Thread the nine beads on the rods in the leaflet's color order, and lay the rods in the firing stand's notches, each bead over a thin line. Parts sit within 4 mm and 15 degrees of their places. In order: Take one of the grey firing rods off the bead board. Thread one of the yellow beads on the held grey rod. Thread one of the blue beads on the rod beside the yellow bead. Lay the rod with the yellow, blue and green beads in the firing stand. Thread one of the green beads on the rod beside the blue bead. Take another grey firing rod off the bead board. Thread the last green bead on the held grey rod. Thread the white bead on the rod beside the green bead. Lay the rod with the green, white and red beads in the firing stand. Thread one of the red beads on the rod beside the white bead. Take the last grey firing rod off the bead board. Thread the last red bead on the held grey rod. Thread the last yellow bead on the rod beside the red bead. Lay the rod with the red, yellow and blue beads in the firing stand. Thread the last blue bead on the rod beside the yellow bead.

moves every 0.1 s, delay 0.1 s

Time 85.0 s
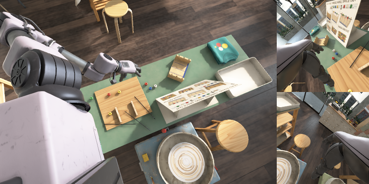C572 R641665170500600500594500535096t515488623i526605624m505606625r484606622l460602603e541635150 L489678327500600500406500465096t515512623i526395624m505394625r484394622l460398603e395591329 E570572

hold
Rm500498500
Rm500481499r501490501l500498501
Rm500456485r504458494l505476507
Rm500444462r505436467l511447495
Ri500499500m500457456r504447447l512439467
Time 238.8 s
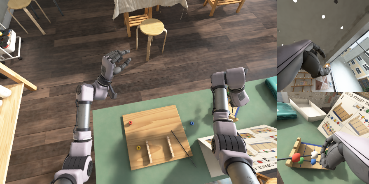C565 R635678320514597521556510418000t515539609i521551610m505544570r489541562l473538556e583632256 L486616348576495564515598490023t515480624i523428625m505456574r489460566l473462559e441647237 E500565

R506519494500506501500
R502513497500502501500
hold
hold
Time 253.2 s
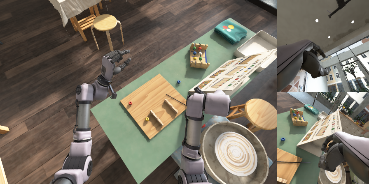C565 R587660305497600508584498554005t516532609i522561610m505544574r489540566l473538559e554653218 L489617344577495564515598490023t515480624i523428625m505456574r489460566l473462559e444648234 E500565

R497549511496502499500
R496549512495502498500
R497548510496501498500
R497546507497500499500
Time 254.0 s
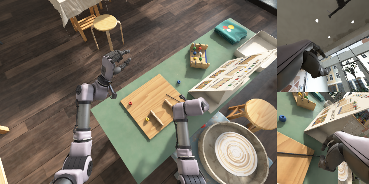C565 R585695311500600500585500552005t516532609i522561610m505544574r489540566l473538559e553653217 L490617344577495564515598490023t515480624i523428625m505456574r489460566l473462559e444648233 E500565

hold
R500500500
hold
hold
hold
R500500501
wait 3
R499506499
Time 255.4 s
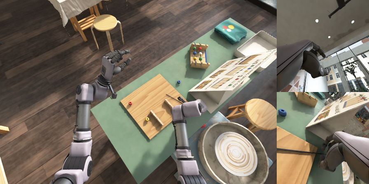C565 R585700310500600499586500552005t516532609i522561610m505544574r489540566l473538559e553653217 L489617344577495564515598490023t515480624i523428625m505456574r489460566l473462559e444648234 E500565

hold
hold
hold
Rt500503500i500496500
Rt500505500i500495500
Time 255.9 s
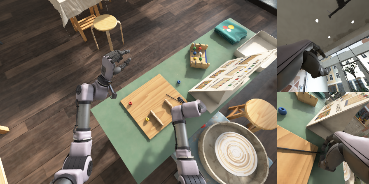C565 R585701310500600500586500552005t516532609i522561610m505544574r489540566l473538559e553653217 L490617344577495564515598490023t515480624i523428625m505456574r489460566l473462559e444648233 E500565

Ri500495500
Rt500504500i500495500
Rt500503500i500495500
Rt500503500i500495500
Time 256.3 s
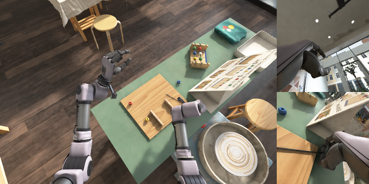C565 R585701310500600500586500552000t516538609i521554610m505544574r489540566l473538559e553653217 L490617344577495564515598490023t515480624i523428625m505456574r489460566l473462559e444648233 E500565

Rt500504500i500496500
Rt500500499i500499500
Rt501502498i500498498
R500500500t501503497i500496496m500500497r500500497l500500498
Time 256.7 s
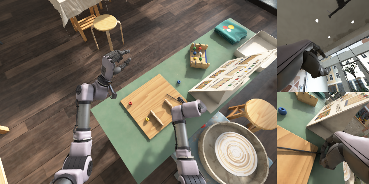C565 R585701310500600500586500552000t515539609i521552610m505544574r489540566l473538559e553653217 L490617344577495564515598490023t515480624i523428625m505456574r489460566l473462559e444648233 E500565

Ri500496497
Rm500500497r500500497l500500497
Rm500500497r500500497
Rm500500497l500500498
Rm500500497r500501498l500501498
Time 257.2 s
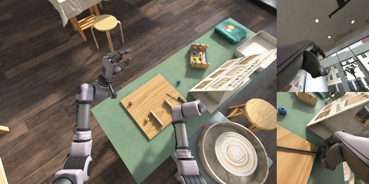C565 R585701310500600500586500552000t516539608i521551609m505544570r489540562l473538556e553653217 L490617344577495564515598490023t515480624i523428625m505456574r489460566l473462559e444648233 E500565

hold
hold
R500491500502500503500 L492512497497502503500t500504500i500495500
R500480500504499506500m500500501l500500501 L483525494493504505500t500507500i501492500
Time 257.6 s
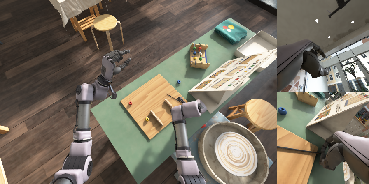C565 R585700311498600501586501552000t516539608i521551609m505544567r488541560l473539555e553653216 L489618344577497563513598488024t515480624i523427625m505456574r489460566l473462559e443648233 E500565

R497469503506496508500t501504499r500500501 L475537490489505508500t500510500i501489500
R494463507507493508500m500500502 L471542488487506509500
R489463513508489505500i500496498 L467543486486506510500
R485469517509485502500 L465541486485505509500i500499500
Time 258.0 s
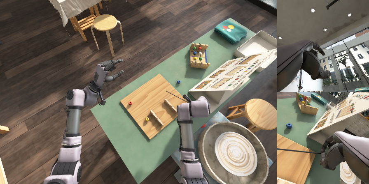C565 R582686314488599510580504560000t515539608i521551609m505544569r489541561l473539555e555654215 L477636339581517555500596471038t515490624i524417625m505456574r489460566l473462559e430649227 E500565

R483474519509483500500t501505498i500494497m500500499 L464540484484505509500
R483478519509483498500t501506497i499493496r500500499l500500499 L464539482484504509500
R483479520509483498500 L463537481483504510500
R482480519509483499500t502508496i500492495m500500499 L461535481482503510500
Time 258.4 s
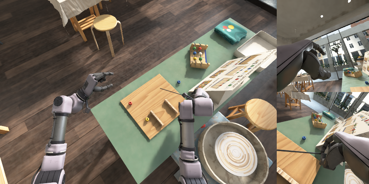C565 R575676322486597519562494578000t515539608i521551610m505544568r488541561l473539555e553653217 L462653331581540543485585449039t515490624i524417625m505456574r489460566l473462559e417648219 E500565

R482481519509484500500 L460532480482502509500
R481481519509484500500t502509495i499491494m500500498r500501499l500500499 L460531479482501509500
R480482518508483501500 L460527479483501509500
R480482518508483501500t502511495i499490493m500501498r500501498l500501498 L459525479483500510500
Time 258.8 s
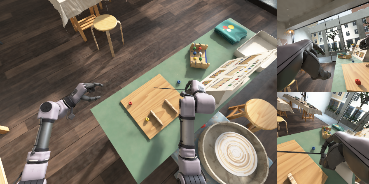C565 R567668330481594527542483589000t515539608i521550610m505544567r488542560l473539554e552653220 L444667321575559529474566430039t515490624i524417625m505456574r489460566l473462559e404643212 E500565

R479482519508483502500 L458522478482499510500
R477483519508483502500 L458520478482498509500
R476484518507483503500t503506498i500494496 L458517479483497509500
R475484518507483503500t503503498i500496497m500499501r500499501l500499501 L458515479483497510500
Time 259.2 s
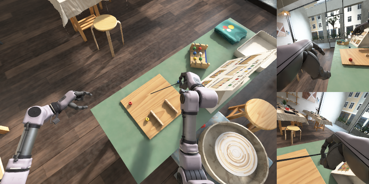C565 R557660338471591531519474595000t514540608i521550610m505545566r488542558l472540552e553651225 L426676311566574513469542415039t515490624i524417625m505456574r489460566l473462559e393636206 E500565

R473485518507482503500m500499502r500499502l500499502 L458512478483496510500
R470487517506482503500 L458510479483495510500
R467488517505482504500m500500503r500499502l500500502 L458507480484494510500
R463489517504482504500 L460504481485494510500
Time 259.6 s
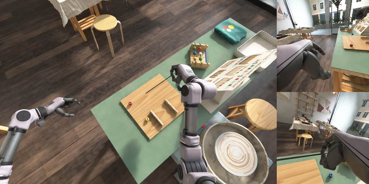C565 R543654346459586530496465594000t514539608i521550609m505544568r488541560l473539554e553648233 L408681302554584498471516405039t515490624i524417625m505456574r489460566l473462559e383627202 E500565

R458491516503482503500 L467502484488495509500
R454493515502481503500 L476501489491496507500
R455492516502481503500 L487500494495498504500
R458488517503482504500
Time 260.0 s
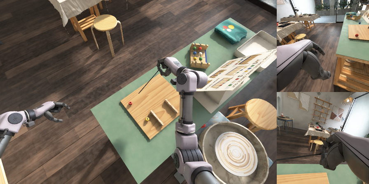C565 R525651352449583521472461588000t514539608i521550609m505544569r489540561l473539555e548642244 L397681296546588489477500403039t515490624i524417625m505456574r489460566l473462559e378621200 E500565

R464483519503482504500
R470480520502482505500
R478475521502483506500
R486474520502485506500
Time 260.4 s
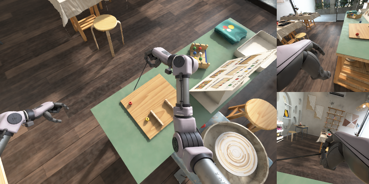C565 R511642360439579510454455577000t514539608i521550609m505544569r489540561l473539555e549631259 L397681296546588489476500403039t515490624i524417625m505456574r489460566l473462559e378621200 E500565

R494477516502489505500
R498482512502493504500
R500490506
R501497502500499501500
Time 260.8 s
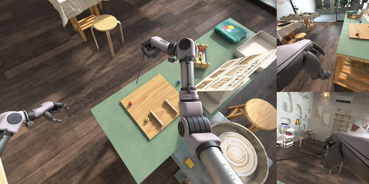C565 R509635365434575504448450569000t514539608i521550609m505544569r489540561l473539555e552623267 L397681296546588489476500403039t515490624i524417625m505456574r489460566l473462559e377621200 E500565

hold
hold
R500500500
R500496500e500495500 L500495500e500495500
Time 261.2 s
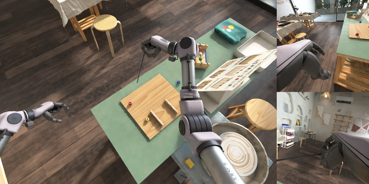C565 R509634365434575504448450569000t514539608i521550609m505544569r489540561l473539555e552622268 L397681296546588489476500403039t515490624i524417625m505456574r489460566l473462559e378621200 E500565

R500487500e500486500 L500487500e500487500
R500478500e500479500 L499479500e500479500
R500475500e500477500 L499476500e499476500
R500479500e500478500 L500478500e500478500
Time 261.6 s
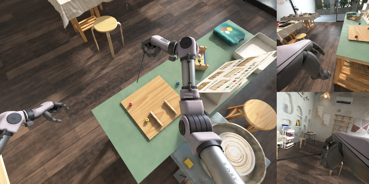C565 R504629366434575504448450569000t514539608i521550609m505544569r489540561l473539555e547618269 L392677297546588489477500403039t515490624i524417625m505456574r489460566l473462559e373616200 E500565

R500482500e500480500 L501482500e502482501
R500490500e500488500 L501490500e502491501
R500498500 L500497500
hold
